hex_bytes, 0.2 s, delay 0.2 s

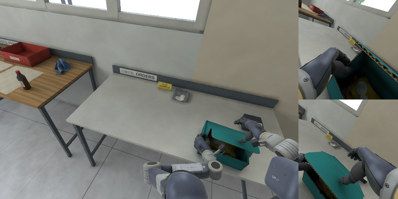R 497 642 492, -14 90 41, 0 -42 91, 80, tips 16 0 124, 21 95 125, 4 94 125, -13 95 122, -28 95 107. L 373 775 551, 56 39 74, 76 12 -64, 0, tips 14 -38 125, 21 -53 125, 4 -51 125, -12 -53 121, -27 -50 109. Base. Camera 923, 2 66 75, 100 -4 0

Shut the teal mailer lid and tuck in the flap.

7E97ED85D7C57F67F2221800800800800800800800800800800800800800800800800800800800800800FFF8008008008008008008008008008008008007E97FF7FF800800800
